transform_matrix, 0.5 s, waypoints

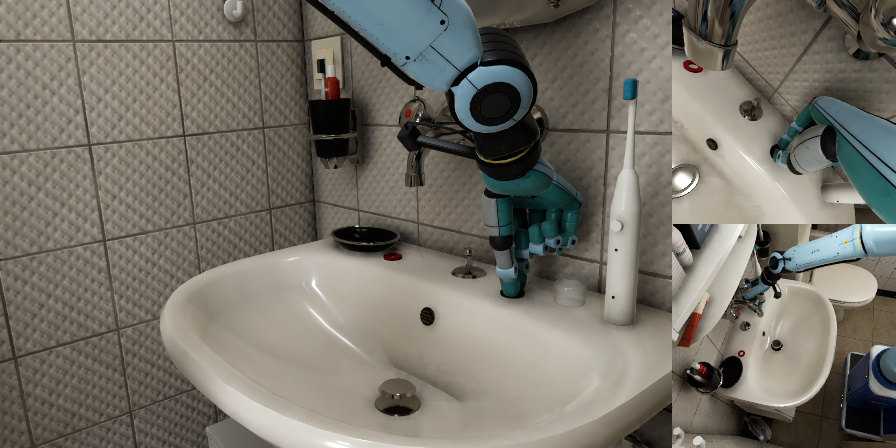R 923 -82 20, -2 0 -100, 97 26 -2, 0, tips 18 47 148, 19 70 149, 7 52 86, -12 48 76, -26 47 69. Camera 379 -487 253, 57 79 -23, 80 -59 -6
matrix: -0.260 0.966 -0.016 0.923 0.966 0.260 -0.004 -0.082 0.000 -0.017 -1.000 0.020; gripper: 0.000; thumb: 0.018 0.047 0.148; index: 0.019 0.070 0.149; middle: 0.007 0.052 0.086; ring: -0.012 0.048 0.076; little: -0.026 0.047 0.069

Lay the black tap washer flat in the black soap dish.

matrix: -0.260 0.965 0.048 0.920 0.965 0.260 -0.011 -0.082 -0.023 0.043 -0.999 0.041; thumb: 0.019 0.054 0.146; index: 0.020 0.065 0.147; middle: 0.008 0.052 0.078; ring: -0.012 0.048 0.070; little: -0.025 0.048 0.063
